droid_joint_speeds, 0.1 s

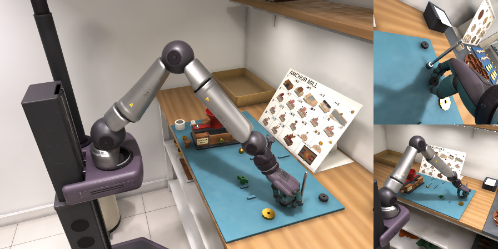R joints 10 46 -24 93 17 9 9, 578 -292 33, 0 0 -100, 69 -72 0, 22, tips 15 27 124, 24 64 125, 6 64 125, -10 41 57, -21 40 52. Torso joints 689. Base. Camera 113 -862 748, 22 83 -51, 96 -28 -5

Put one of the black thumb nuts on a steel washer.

[-0.18, -0.35, -0.25, -0.05, -0.10, 0.44, 0.05, 0.93, 0.000, 0.000, 0.000, 0.000, 0.000, 0.000, 0.000, 0.000, 0.000, 0.000, 0.000, 0.000, 0.000, 0.000, 0.000, 0.000, 0.000, 0.000, 0.00]
